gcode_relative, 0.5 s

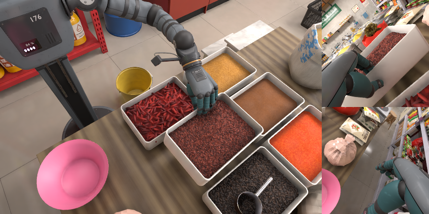R 491 -224 313, 0 0 -100, 100 0 0, 96, tips 15 -12 123, 21 106 124, 4 106 125, -13 107 122, -28 104 102. L 537 305 128, 38 -8 -92, -90 20 -39, 0, tips 19 -41 124, 22 -55 125, 7 -52 124, -12 -48 121, -27 -50 109. Camera 729 0 695, -41 32 -85, 59 81 2

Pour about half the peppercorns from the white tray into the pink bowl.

T1 G91 G1 X0.2 Y-0.4 Z-0.2
T2 G91 G1 X-1.0 Y-5.9 Z20.8 A-0.4 B-1.0 C0.0 S0.0
T2 M100 (thumb) -1.3 -0.2 -0.5
T2 M100 (middle) 0.1 -1.1 0.4
